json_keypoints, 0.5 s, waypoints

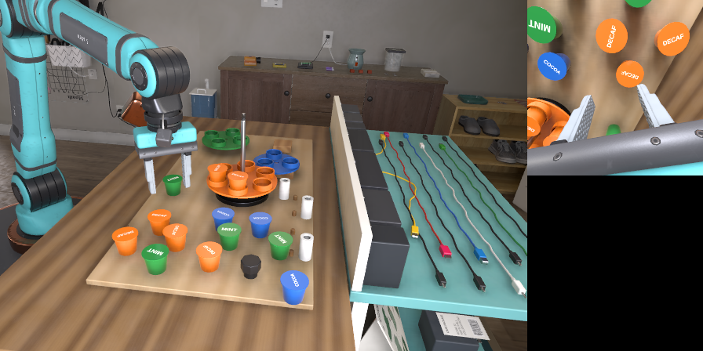R 633 -455 119, 0 0 -100, -89 -45 0, 59. Camera 820 -1137 492, 0 89 -45, 100 2 4
{"arm": {"points": [632.2, -454.8, 238.6, 668.0, -436.9, 118.8, 597.6, -472.5, 118.5]}}

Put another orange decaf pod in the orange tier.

{"arm": {"points": [610.1, -470.9, 206.7, 646.1, -455.1, 86.6, 574.4, -488.1, 86.7]}}
